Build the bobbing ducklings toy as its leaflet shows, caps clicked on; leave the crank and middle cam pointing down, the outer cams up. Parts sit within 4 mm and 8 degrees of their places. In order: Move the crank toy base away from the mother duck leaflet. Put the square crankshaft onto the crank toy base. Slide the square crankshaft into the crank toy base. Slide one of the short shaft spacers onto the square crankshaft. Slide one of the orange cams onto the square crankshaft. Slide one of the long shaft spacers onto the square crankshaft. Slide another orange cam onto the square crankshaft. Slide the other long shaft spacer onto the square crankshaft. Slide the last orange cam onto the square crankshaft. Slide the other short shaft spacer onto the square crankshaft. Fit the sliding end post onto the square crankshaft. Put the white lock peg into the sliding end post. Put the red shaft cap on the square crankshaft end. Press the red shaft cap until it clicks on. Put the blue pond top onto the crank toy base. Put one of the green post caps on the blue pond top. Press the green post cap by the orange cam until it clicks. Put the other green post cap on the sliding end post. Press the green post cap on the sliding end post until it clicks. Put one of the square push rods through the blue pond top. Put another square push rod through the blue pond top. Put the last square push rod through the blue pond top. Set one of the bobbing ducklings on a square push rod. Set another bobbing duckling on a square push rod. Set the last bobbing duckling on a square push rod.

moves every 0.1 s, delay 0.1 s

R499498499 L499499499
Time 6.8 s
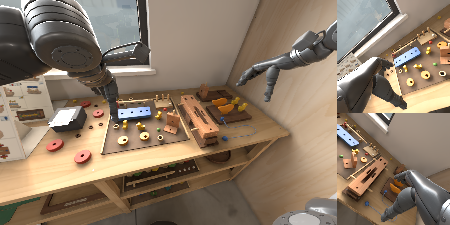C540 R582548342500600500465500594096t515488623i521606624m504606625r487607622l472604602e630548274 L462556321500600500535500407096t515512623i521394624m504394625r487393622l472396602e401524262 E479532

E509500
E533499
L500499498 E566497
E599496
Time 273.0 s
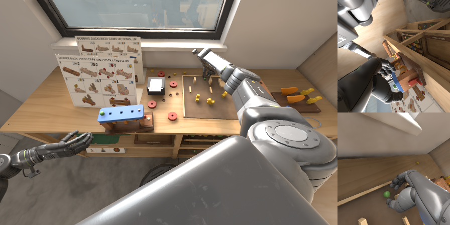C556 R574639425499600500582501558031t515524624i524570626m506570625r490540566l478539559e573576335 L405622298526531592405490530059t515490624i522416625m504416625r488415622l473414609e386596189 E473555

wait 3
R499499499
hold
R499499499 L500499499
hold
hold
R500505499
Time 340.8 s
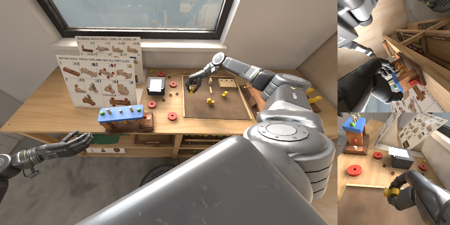C556 R534628379486594469410501543012t515532624i524559626m506560625r490541557l479539552e602570320 L405622299526531592405490530059t515490624i522416625m504416625r488415622l473414609e386597189 E473555

R451475496501515500500e497490506
R449476492500514501500i498492497r500501499l500501499
R450477490500514501500
R449479486500514501500
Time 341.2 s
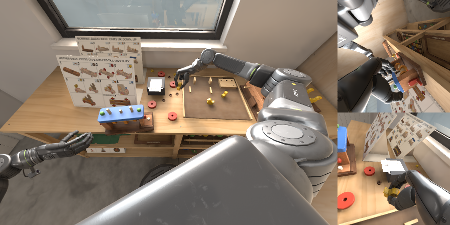C556 R516620377481594472419500558012t515532624i524559626m506560625r490542556l478541552e601567322 L405622299526531592405490530059t515490624i522416625m504416625r488415622l473414609e386597189 E473555

R449480484500513500500m500494498r500502499l500501499
R449481482500513500500
R450483481500513500500
R451484479500513501500
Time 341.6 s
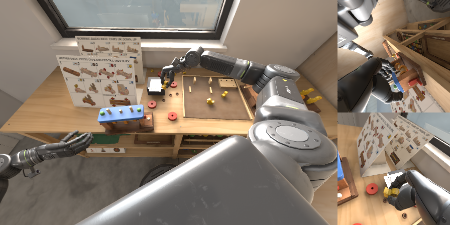C556 R496612371476594477431500572012t515532624i523559626m506560625r490543555l478542551e595567327 L405622299526531592405490530059t515490624i522416625m504416625r488415622l473414609e386597189 E473555

R451485477500513501500
R451486475500514500500
R453488474500514500500e458504517
R453489472500514500500e454503516
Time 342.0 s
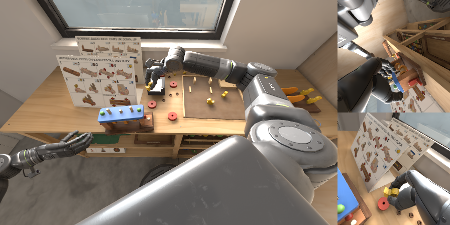C556 R475606362472594482446500584012t515532624i523559626m506560625r490543555l478542550e582569334 L405622299526531592405490530059t515490624i522416625m504416625r488415622l473414609e386597189 E473555

R455491469500515500500
R456493465500516500500
R459496463501516500500
R465500461501517500500
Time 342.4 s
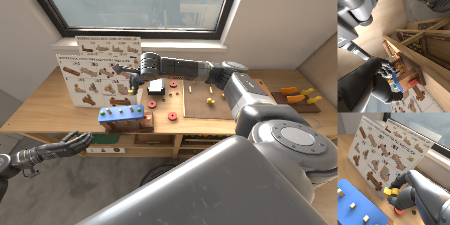C556 R455603347468594490467499594012t515532624i523559626m506560625r490543555l478542550e556572339 L405622299526531592405490530059t515490624i522416625m504416625r488415622l473414609e386596189 E473555

R471504460500517500500e444508497
R480506464500516500500
R487507470500514500500
R494506478500510500500
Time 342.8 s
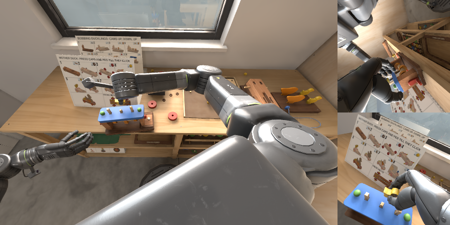C556 R446605334467594497487499599012t515532624i523559626m506560625r490543555l478542550e540575338 L405622299526531592405490530059t515490624i522416625m504416625r488415622l473414609e387596189 E473555

R498504487500506500500
R501502494
hold
hold
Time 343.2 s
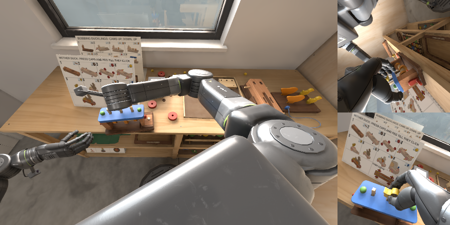C556 R444607329467594499495499600012t515532624i523559626m506560625r490543555l478542550e533578336 L405622299526531592405490530059t515490624i522416625m504416625r488415622l473414609e387596189 E473555

hold
hold
hold
R502499500
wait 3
R502501500
R502502499501500501500
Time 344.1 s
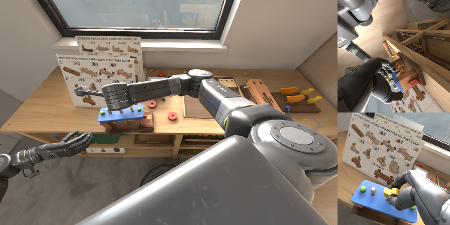C556 R445607329467594499495499600012t515532624i523559626m506560625r490543555l478542550e533578336 L405622299526531592405490530059t515490624i522416625m504416625r488415622l473414609e387597189 E473555

R501504498502500502500
R501505498
R501505499501500501500
R501505500
